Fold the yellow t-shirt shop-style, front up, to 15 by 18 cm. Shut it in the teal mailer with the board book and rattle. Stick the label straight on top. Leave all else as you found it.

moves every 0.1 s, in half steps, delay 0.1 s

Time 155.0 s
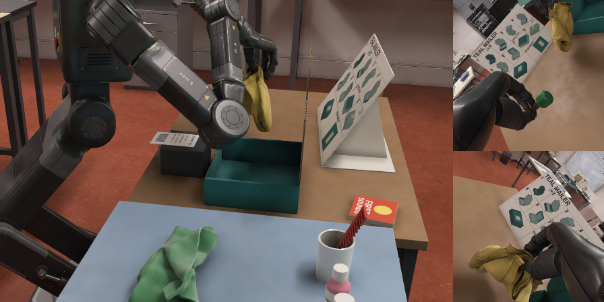C526 R527625633512599507586486549000t516539624i522554626m504554625r488548622l473550610e503632559 L500631708514598490420517557004t514463624i520444625m504445625r487450621l472447610e403594758

hold
hold
hold
hold
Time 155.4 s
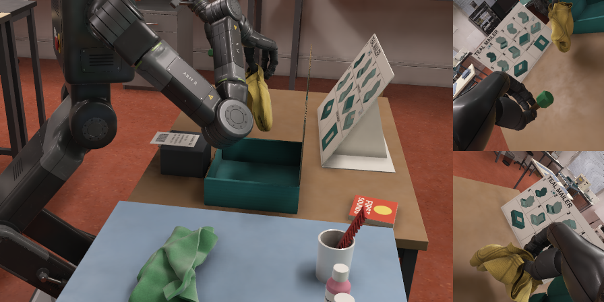C526 R527625634512599506585486551000t516539624i522554626m504554625r488548622l473550610e505632559 L499632709514598490419518556004t514464624i521444625m504445625r487450621l472447610e402594756

hold
hold
hold
hold
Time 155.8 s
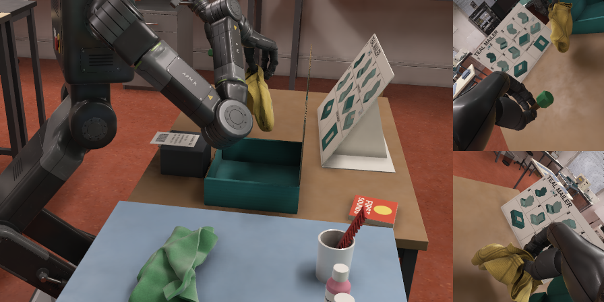C526 R527625634512599506585486551000t516539624i522554626m504554625r488548622l473550610e504632559 L499631708514598490419517556004t514464624i521444625m504445625r487450621l472447610e402594756

hold
hold
hold
hold
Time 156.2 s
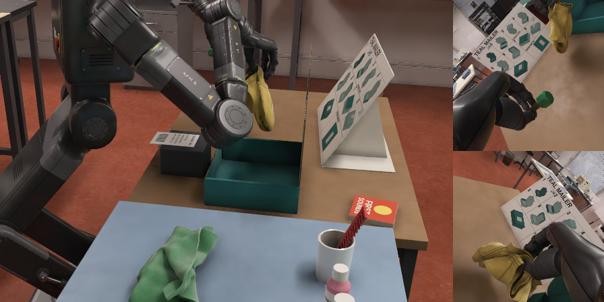C526 R527625634512599506585486551000t516539624i522554626m504554625r488548622l473550610e504632559 L499631708514598490419517556004t514464624i521444625m504445625r487450621l472447610e402594756

hold
hold
hold
Lt503487496m500503499
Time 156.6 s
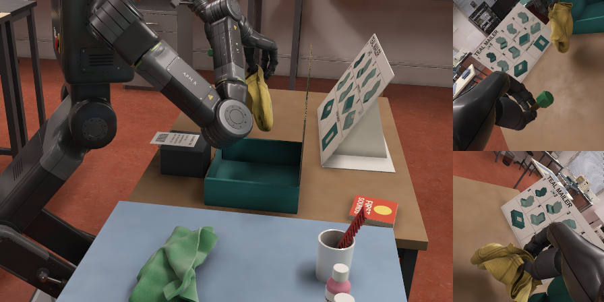C526 R527625634512599506585486551000t516539624i522554626m504554625r488548622l473550610e504632559 L499631708514598490419517556004t514464624i521444625m504445625r487450621l472447610e402594756

hold
hold
hold
hold
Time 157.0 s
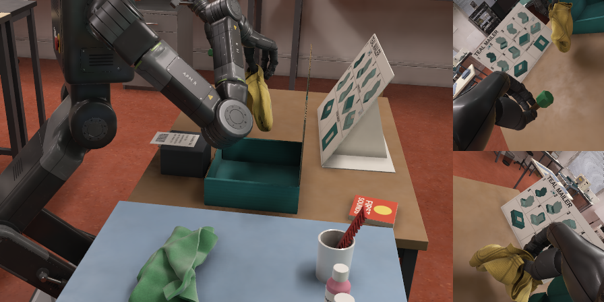C526 R527625634512599506585486551000t516539624i522554626m504554625r488548622l473550610e504632559 L499631708514598490419517556004t515464624i521444625m504445625r487450621l472447610e402594756

hold
hold
hold
hold
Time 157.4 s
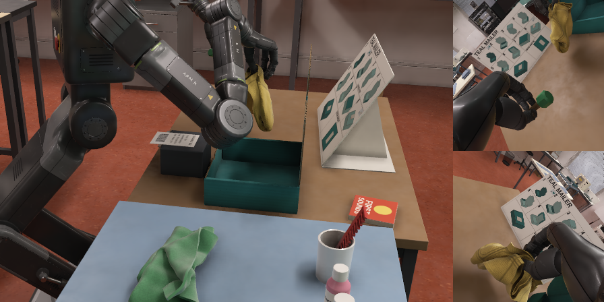C526 R527625634512599506585486551000t516539624i522554626m504554625r488548622l473550610e504632559 L499631708514598490419517556004t515464624i521444625m504445625r487450621l472447610e402594756

hold
hold
hold
hold
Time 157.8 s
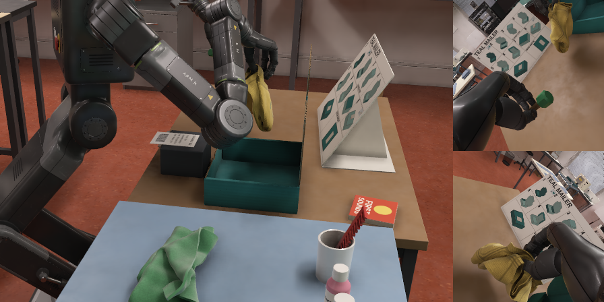C526 R527625634512599506585486551000t516539624i522554626m504554625r488548622l473550610e504632559 L499631708514598490419517556004t515464624i521444625m504445625r487450621l472447610e402594756

hold
hold
hold
hold
